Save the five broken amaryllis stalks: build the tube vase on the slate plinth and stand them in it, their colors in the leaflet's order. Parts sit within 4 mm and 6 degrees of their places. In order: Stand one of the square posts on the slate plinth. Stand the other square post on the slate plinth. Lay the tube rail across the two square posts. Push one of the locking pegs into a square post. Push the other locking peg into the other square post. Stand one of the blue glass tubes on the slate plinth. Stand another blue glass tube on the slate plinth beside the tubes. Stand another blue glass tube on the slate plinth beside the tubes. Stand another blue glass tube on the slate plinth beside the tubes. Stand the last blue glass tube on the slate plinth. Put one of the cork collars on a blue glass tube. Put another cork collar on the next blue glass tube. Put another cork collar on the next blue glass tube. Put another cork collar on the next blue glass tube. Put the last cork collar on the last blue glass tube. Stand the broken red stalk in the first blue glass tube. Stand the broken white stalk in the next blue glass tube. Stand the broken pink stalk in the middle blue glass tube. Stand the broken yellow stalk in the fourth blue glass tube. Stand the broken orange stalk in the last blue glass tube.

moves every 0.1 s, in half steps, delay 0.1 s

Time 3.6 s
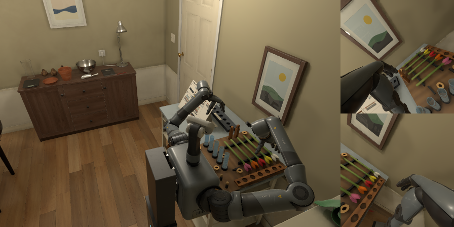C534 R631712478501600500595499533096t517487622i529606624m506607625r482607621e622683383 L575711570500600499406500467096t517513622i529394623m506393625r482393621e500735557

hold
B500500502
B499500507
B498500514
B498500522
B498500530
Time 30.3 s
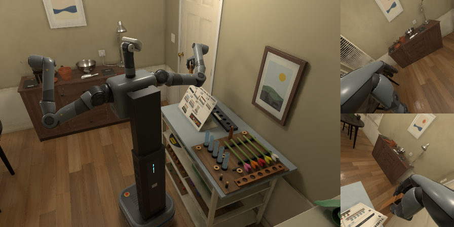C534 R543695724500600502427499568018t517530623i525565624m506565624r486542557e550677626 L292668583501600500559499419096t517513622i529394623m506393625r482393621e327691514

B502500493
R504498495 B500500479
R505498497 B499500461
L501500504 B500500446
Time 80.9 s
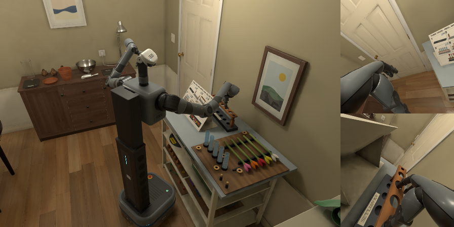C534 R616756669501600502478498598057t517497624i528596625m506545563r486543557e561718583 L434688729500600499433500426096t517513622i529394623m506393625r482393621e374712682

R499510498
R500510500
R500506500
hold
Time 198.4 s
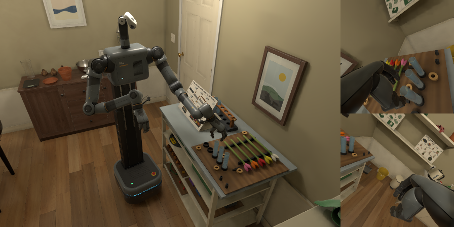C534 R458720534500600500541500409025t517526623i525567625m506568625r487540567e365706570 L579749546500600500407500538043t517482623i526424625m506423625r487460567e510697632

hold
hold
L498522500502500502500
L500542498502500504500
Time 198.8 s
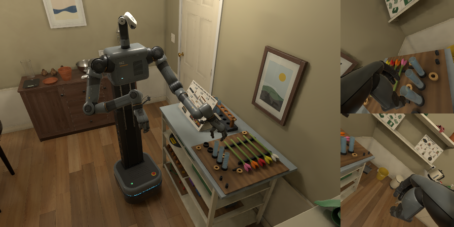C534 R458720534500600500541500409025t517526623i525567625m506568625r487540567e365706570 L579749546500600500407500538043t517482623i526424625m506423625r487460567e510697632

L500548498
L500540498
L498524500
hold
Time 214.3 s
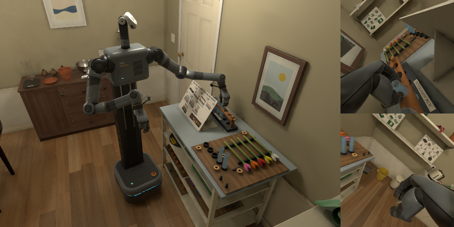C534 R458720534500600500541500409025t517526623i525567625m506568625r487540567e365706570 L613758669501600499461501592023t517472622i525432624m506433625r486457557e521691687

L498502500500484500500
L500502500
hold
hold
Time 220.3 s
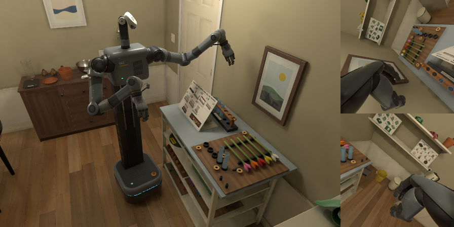C534 R458698534500600500541500409025t517526623i525567625m506568625r487540567e375703564 L612661669536589529468483593039t516481623i526426625m506425625r487460567e527669702

hold
B500500495
B500500482
L500498498500502500500 B500500463
B500500446
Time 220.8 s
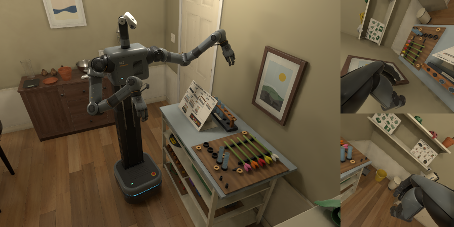C534 R456698533500600500540500408025t517526623i525567625m506568625r487540567e374703564 L613661666536589528469483594039t516481623i526426625m506425625r487460567e528669700

R496502494 L498498492 B500500439
R494502494 L496498492 B500500442
B500500453
R500498504 B500500470
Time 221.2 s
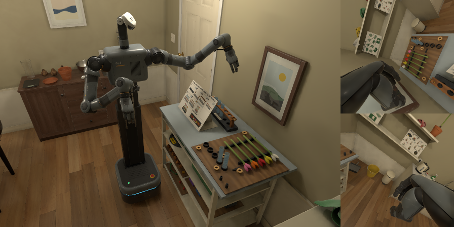C534 R436698527500600500524500403025t517526623i525567625m506568625r487540567e360703572 L612661631541589521486483598039t516481623i526426625m506425625r487460567e535669680

L504502510 B500500489
R507498507 L506502511 B505500500
B513500503
L501502496 B524500503
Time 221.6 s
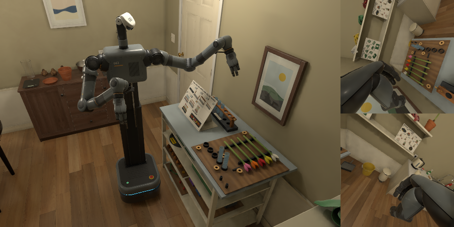C534 R429698526500600500518500402025t517526623i525567625m506568625r487540567e356703575 L611660620542589519492483598039t516481623i526426625m506425625r487460567e537669672

B534500505
R499506484 B542501507
B550501507
B556501506
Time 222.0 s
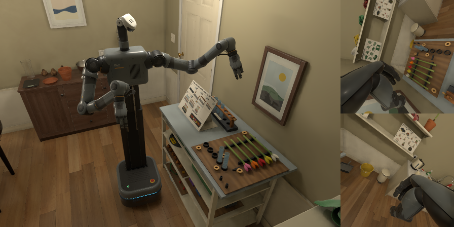C534 R432698513500600500517500402025t517526623i525567625m506568625r487540567e359703562 L614660606542589519493483598039t516481623i526426625m506425625r487460567e541669658

B561501504
B565501504
B568502504
B569502503
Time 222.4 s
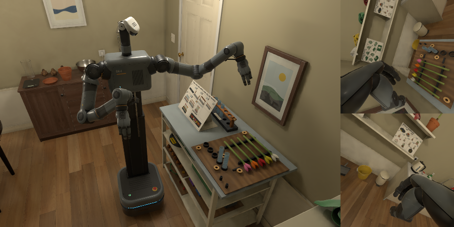C534 R440697488500600500518500402025t517526623i525567625m506568625r487540567e367703537 L623661582542589519492483598039t516481623i526426625m506425625r487460567e548669634

B568502501
B566501498
B563501498
B558501498
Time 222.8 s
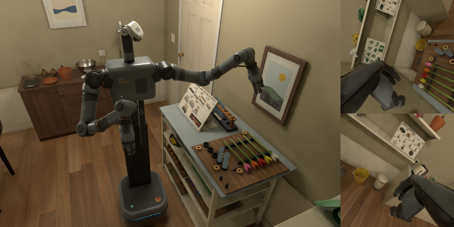C534 R450698459500600501519501402025t517526623i525567625m506568625r487540567e377703508 L632661554542589519491483598039t516481623i526426625m506425625r487460567e557669607

B552501499
B545501498
B536501498
B527501498
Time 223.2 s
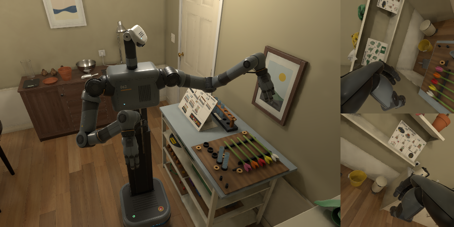C534 R457698437500600501519501402025t517526623i525567625m506568625r487540567e384703486 L639661533542589520491482598039t516481623i526426625m506425625r487460567e563669585

B518501498
B509501498
B502501502
B501501510
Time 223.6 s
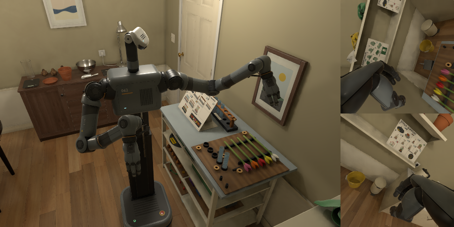C534 R460698429500600501518501402025t517526623i525567625m506568625r487540567e386703478 L641661524542589519492482598039t516481623i526426625m506425625r487460567e566669576

B502501521
R502500500 L502500502 B503501530
B504501537
R504500499 L504502501 B505501543
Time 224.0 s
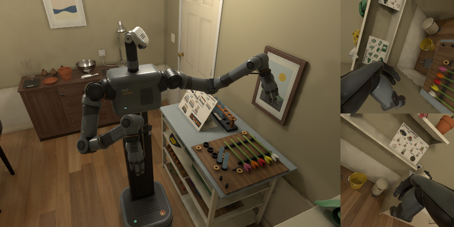C534 R465698430500600500523500403025t517526623i525567625m506568625r487540567e390703475 L642660534541589521487483598039t516481623i526426625m506425625r487460567e565669582

L500500502500498500500 B506501550
R500498502 B507501555
L498500504 B508501561
B508501566
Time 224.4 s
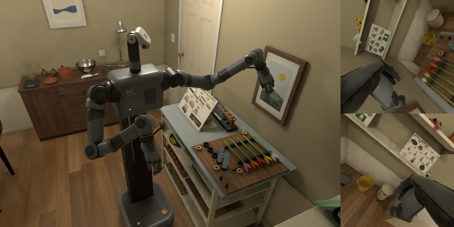C534 R485698432500600500537500407025t517526623i525567625m506568625r487540567e403703465 L644661561537589527472483594039t516481623i526426625m506425625r487460567e561669597

R502502500 B508502571
L500500502 B509502575
B510502578
R500498502 B510502580
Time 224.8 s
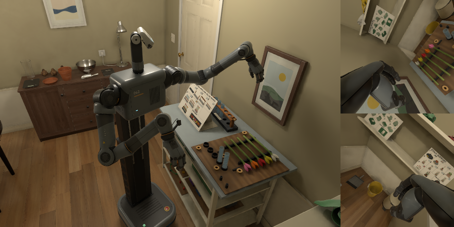C534 R512698440500600500556500417025t517526623i525567625m506568625r487540567e425703455 L639661600530589535452483586039t516481623i526426625m506425625r487460567e550669617

B510502581
B510502581
B509502581
B509502580
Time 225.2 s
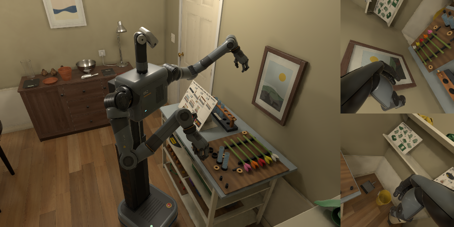C534 R539698456500600500575500434025t517526623i525567625m506568625r487540567e452703449 L624661643521589541433483572039t516481623i526426625m506425625r487460567e533669637

B509502580
B509502577
B508502573
B508502568
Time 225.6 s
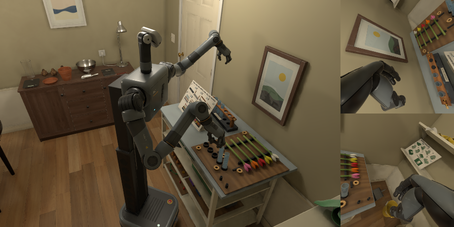C534 R562698478500600500589500454025t517526623i525567625m506568625r487540567e478703450 L599661680510589545417483553039t516481623i526426625m506425625r487460567e512669652

B507502564
L500498497 B506502558
B506502552
B505502546
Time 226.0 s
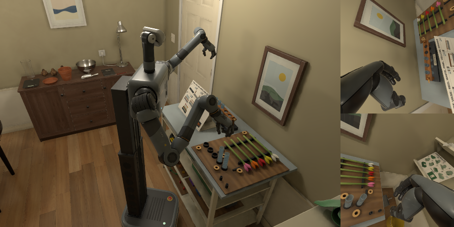C534 R576698499500600500596500472025t517526623i525567625m506568625r487540567e499703456 L573661704502589546408483536039t516481623i526426625m506425625r487460567e493669661

R499500498 B504502538
L502500499 B503502530
R500500496 B502502524
L502498496 B500502516
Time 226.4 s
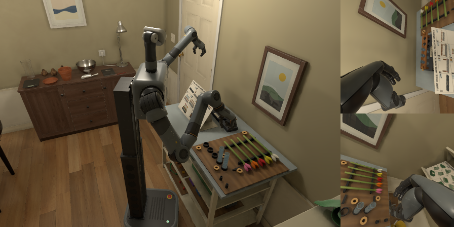C534 R582698513500600500599500483025t517526623i525567625m506568625r487540567e511703461 L555661716496589546405483525039t516481623i526426625m506425625r487460567e481669664

R498500497 L503498496
hold
hold
hold
